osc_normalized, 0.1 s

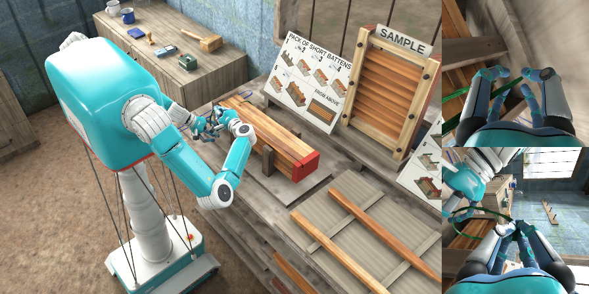R 393 -101 1046, 13 99 -9, 73 -3 68, 0, tips 0 -4 125, 7 0 127, 0 5 127, -7 0 125. L 398 -55 865, 59 -43 -69, -81 -28 -52, 30, tips 0 22 123, 21 0 123, 0 -22 123, -22 0 123. Base. Camera -325 -1128 2093, 40 58 -71, 78 -62 -6

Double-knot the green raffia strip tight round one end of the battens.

[0.000, 0.000, 0.000, 0.000, 0.000, 0.000, 1.00, 0.000, 0.000, 0.000, 0.000, 0.000, 0.000, 0.000, 0.000, 0.000, 0.000, 0.000, 0.000, 0.001, -0.003, -0.001, 0.000, 0.000, 0.000, 0.52, 0.000, 0.000, 0.000, 0.000, 0.000, 0.000, 0.000, 0.000, 0.000, 0.000, 0.000, 0.000, 0.000, 0.000, 0.000]
